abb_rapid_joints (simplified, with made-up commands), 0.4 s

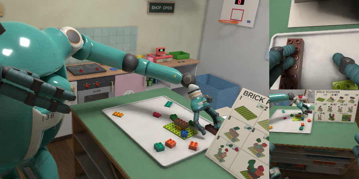R joints 31 62 50 128 -63 94 -94, 338 -285 412, 48 75 -46, 85 -53 2, 126, tips 0 -75 146, 12 74 147, -12 74 147. L joints 55 59 -34 64 -91 49 -135, 668 370 43, 55 -36 -75, -66 -74 -13, 62, tips 0 40 145, 12 -38 147, -12 -41 147. Torso joints 453. Base. Camera 614 -641 591, -27 89 -38, 95 31 6
T_ROB_R: MoveAbsJ [30.8,61.5,49.7,128.3,-63.4,94.4,-94.0], v10, fine, tool0;
T_ROB_R: g_MoveTo 126.1;
T_ROB_R: Set_thumb [0.0,-74.9,145.6];
T_ROB_R: Set_index [11.5,73.6,146.7];
T_ROB_R: Set_middle [-11.5,73.6,146.7];
T_ROB_L: MoveAbsJ [54.8,58.8,-34.3,63.7,-90.6,49.1,-134.8], v10, fine, tool0;
T_ROB_L: g_MoveTo 62.1;
T_ROB_L: Set_thumb [0.0,39.6,144.9];
T_ROB_L: Set_index [11.5,-38.4,146.7];
T_ROB_L: Set_middle [-11.5,-40.8,146.6];
Set_torso [453.1];
Set_base [0.0,0.0,0.0];

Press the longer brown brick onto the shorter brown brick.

T_ROB_L: MoveAbsJ [57.2,58.4,-33.5,58.4,-88.1,51.9,-139.3], v60, fine, tool0;
T_ROB_L: g_MoveTo 61.3;
T_ROB_L: Set_thumb [0.0,39.8,144.9];
T_ROB_L: Set_index [11.5,-38.8,146.8];
T_ROB_L: Set_middle [-11.5,-38.6,146.6];
Set_base [-0.2,0.1,0.0];
